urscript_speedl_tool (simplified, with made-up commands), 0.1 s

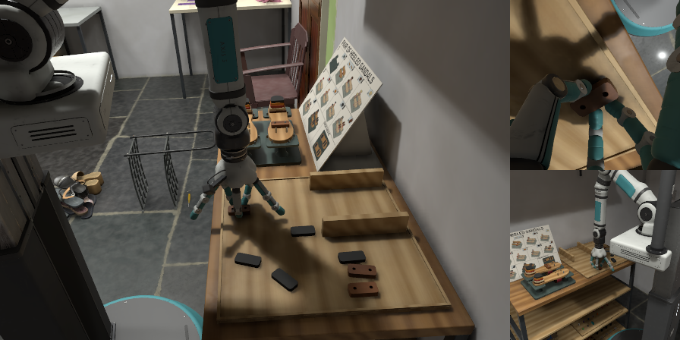R -66 615 742, 0 100 0, -4 0 100, 25, tips 0 -20 147, 107 -35 134, 11 18 147, -11 17 146, -102 -33 138. Base. Camera 1442, -2 56 83, 100 4 0

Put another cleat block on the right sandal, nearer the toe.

speedl(in_tool([0.004, 0.006, -0.054, 0.00, 0.00, 0.00]), a=5)
rq_move(238)
set_thumb([0.000, 0.000, 0.000])
set_index([-0.012, 0.004, 0.010])
set_middle([0.000, 0.000, 0.000])
set_ring([0.000, 0.000, 0.000])
set_little([0.000, 0.000, 0.000])
set_base([0.000, 0.000, 0.00])
